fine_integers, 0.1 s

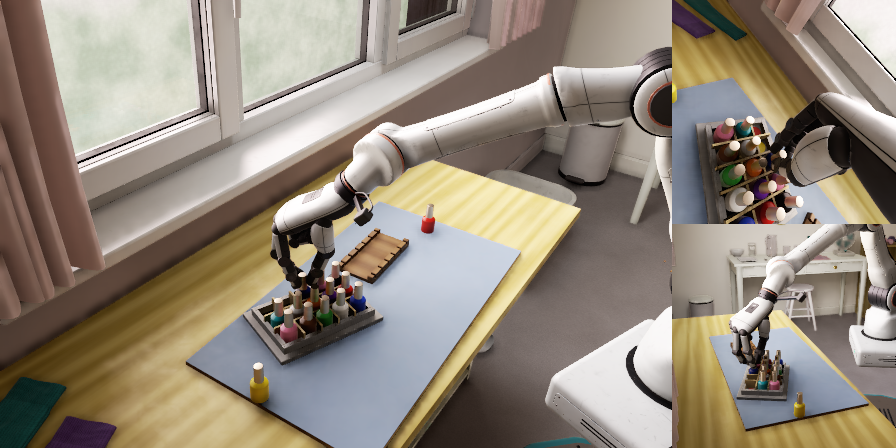R 559 459 87, 0 -1 -100, 71 71 -1, 4, tips 21 51 177, 35 76 179, 9 77 178, -14 60 79, -31 59 72. Camera -210 923 782, 69 -48 -54, -55 -83 3
55850,45852,8743,11981,29039,-155,369,2114,5144,17691,3480,7612,17886,916,7673,17762,-1410,6043,7942,-3109,5918,7202

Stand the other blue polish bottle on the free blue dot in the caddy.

55868,45923,8415,11979,29034,-150,0,2394,6611,17270,3226,6736,17573,872,7094,17560,-1480,6011,7967,-3049,5915,7196
